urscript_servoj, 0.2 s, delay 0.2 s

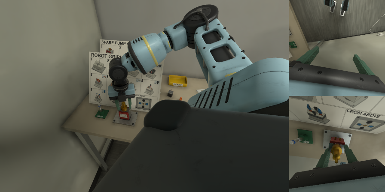R joints -34 123 39 111 99 -63 -90, 454 -347 91, 0 0 -100, -71 -70 0, 46. L joints 169 17 -129 106 140 -67 59, 424 85 295, 0 0 -100, 0 100 0, 110. Torso joints 432. Base. Head -56 42. Camera 146 -69 529, 41 -61 -67, -83 -56 0
servoj([-0.5870, 2.1529, 0.6813, 1.9416, 1.7308, -1.0977, -1.5676]) # right
rq_move(150) # right
servoj([2.9441, 0.2931, -2.2566, 1.8521, 2.4383, -1.1683, 1.0372]) # left
rq_move(0) # left
set_torso([0.432])
set_base([0.000, 0.000, 0.0000])
set_head([-0.9792, 0.7394])

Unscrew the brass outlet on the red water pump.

servoj([-0.5782, 2.1688, 0.6546, 1.9412, 1.7371, -1.0770, -0.6633]) # right
servoj([2.9372, 0.2921, -2.2598, 1.8534, 2.4359, -1.1629, 1.0370]) # left
set_torso([0.434])
